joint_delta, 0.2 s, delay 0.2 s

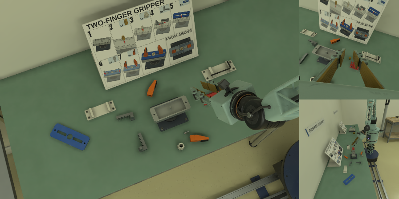R joints -31 38 122 -101 34 -30, 780 235 145, 61 -27 -75, -40 -92 1, 36. Torso joints 164. Base. Camera 680 740 1244, 20 -31 -93, -85 -52 -1

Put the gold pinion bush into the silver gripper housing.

R477580521397616686500 B500500500
